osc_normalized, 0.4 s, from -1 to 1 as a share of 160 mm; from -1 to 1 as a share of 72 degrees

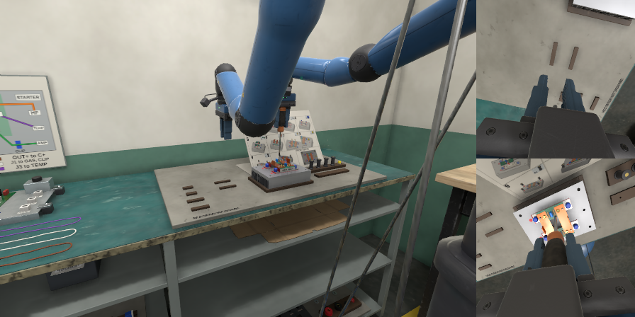R 628 127 251, 1 0 -100, 17 -99 0, 30. L 582 349 218, 7 1 -100, -91 -40 -7, 24. Base. Camera -311 332 386, 96 -3 -28, -3 -100 -1

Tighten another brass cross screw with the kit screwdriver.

[-0.046, 0.091, -0.001, -0.001, 0.000, 0.695, 0.57, 0.000, 0.000, 0.000, 0.000, 0.000, 0.000, 0.49, 0.002, 0.001, 0.000]
